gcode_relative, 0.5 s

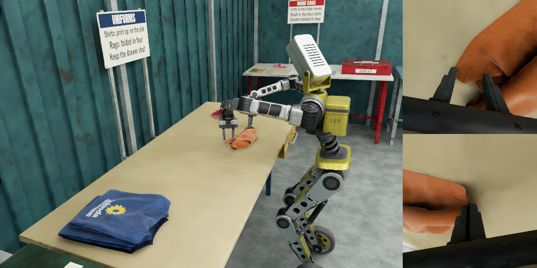R 458 -233 856, -1 42 -91, 1 -91 -42, 3. L 522 1 858, -1 1 -100, -93 -37 0, 41. Base. Camera -102 1711 1620, 40 -84 -37, -91 -41 -5

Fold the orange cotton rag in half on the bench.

T1 G91 G1 X0.0 Y0.0 Z0.0 A0.0 B0.0 C0.0 S5.4
T2 G91 G1 X-1.3 Y3.3 Z1.8 A0.0 B-0.1 C-15.8 S37.9
